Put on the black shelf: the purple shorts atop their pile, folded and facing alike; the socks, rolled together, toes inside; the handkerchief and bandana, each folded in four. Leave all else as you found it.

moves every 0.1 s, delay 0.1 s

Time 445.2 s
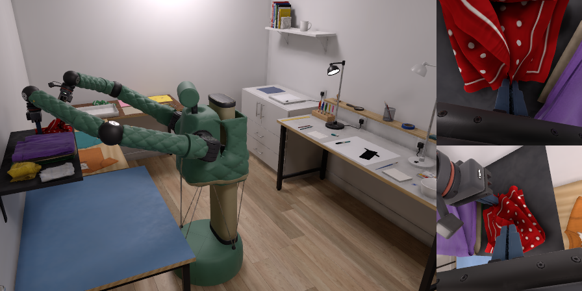C524 R273651711469579447453536580002e318651855 L260670683501600500542499409003e374650639

L490497512500504500500
L486497515500505500500
L485499517500505500500
L487501516500503501500
L490502512
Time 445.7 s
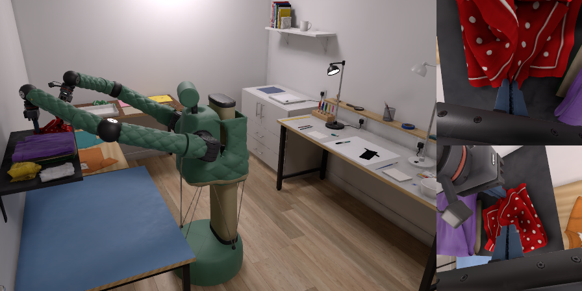C524 R272651711469579447453536580002e318651855 L253670690501600500535499406003e368650651

L493502507500500500506
L497501504500500500500
L501499501
hold
L503498499500500500497
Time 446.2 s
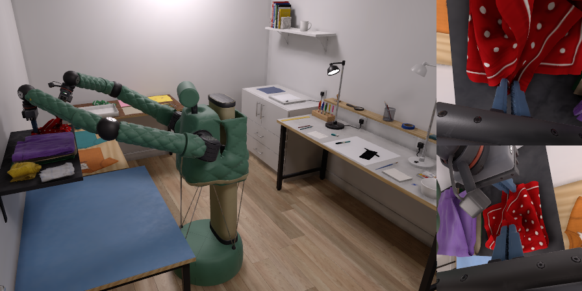C524 R273651711469579447452536580002e318651855 L249671694501600500534499406008e365651657

hold
L502499500
hold
L502499500500500501506
hold
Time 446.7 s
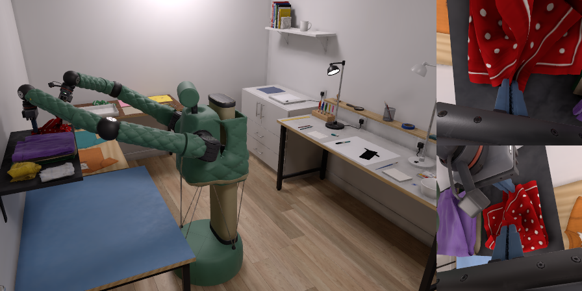C524 R273651711469579447453536580002e318651855 L249671694501600500534499406003e365651658

L502499499
hold
hold
hold
L502498500500500500514
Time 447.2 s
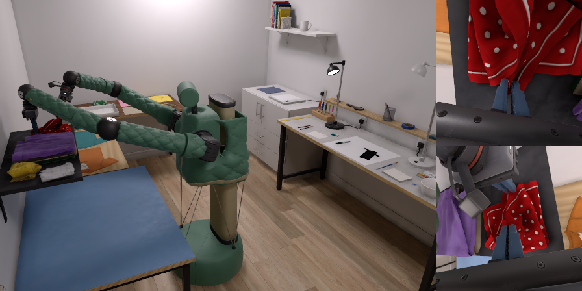C524 R273651711469579447453536580002e318651855 L249671694500600500534499406008e366651657

hold
L503498500500500500508
L503498499
L502496499501500500504e495501515
L503489499501498500500
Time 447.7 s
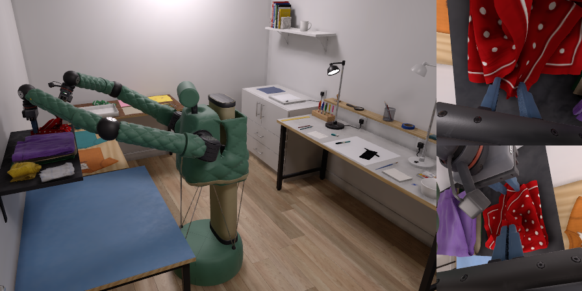C524 R273651711469579447453536580002e318651855 L249671694501600499534499406030e366651657

L504481498500495500507
L506477496500492500500
L507475495500488500500
L508481492500486500500
L509489492500486500503
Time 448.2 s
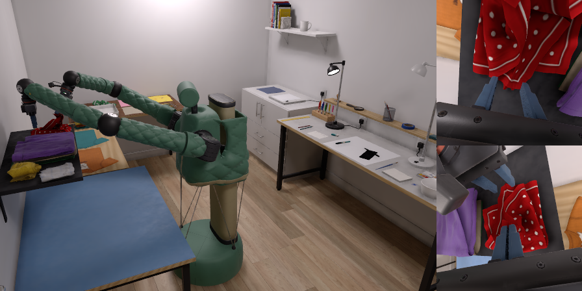C524 R273651711469579447453536580002e318651855 L250662692501600500545500411041e367646660

L509492490500485500500
L509492491500485500500
L510493491500485500500e500499502
L510493490500485500503
L510494490499485500500
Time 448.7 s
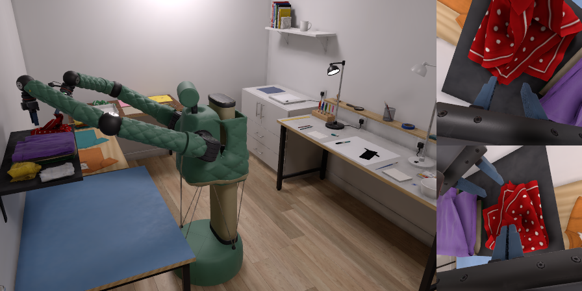C524 R272651711469579447453536580002e318651855 L254658688501600500568500427044e370643655

L510496489500485500500
L510497489500485500500
L509497490500485500504
L509497492500485500500
L509497492500485500500
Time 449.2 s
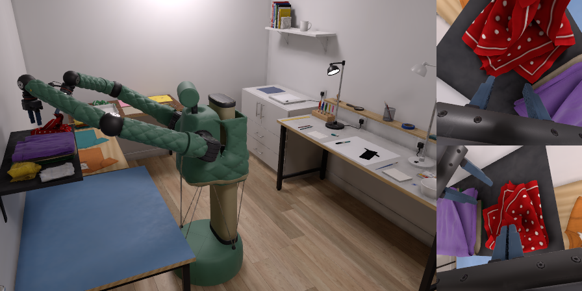C524 R273651711469579447453536580002e318651855 L258656683501600500586499448051e373642648

L509498493500486500500e500502500
L509498493500486500500
L509498493500485500500
L509499494500485500500
L508499494500485500500
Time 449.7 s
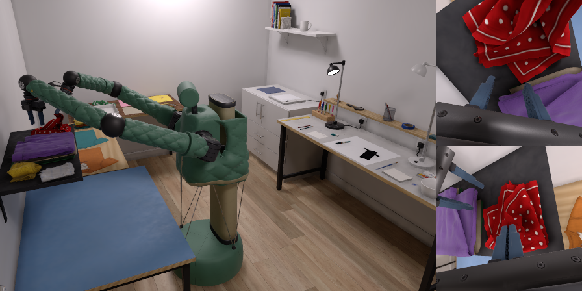C524 R273651711469579447453536580002e318651855 L262655679501600500597499474051e376641642

L508499495500485500500
L508499496500485500500e499502501
L509499495500485500500
L509499495500486500500
L508500495500485500500
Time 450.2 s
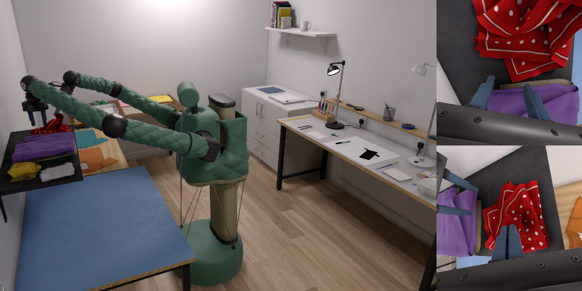C524 R273651711469579447453536580002e318651855 L265656676501600500600499502051e379640637

L508501496500485500500
L508501497500485500500
L508502497500485500500e499503499
L508502497500486500500e499502500
L507500498500489501500
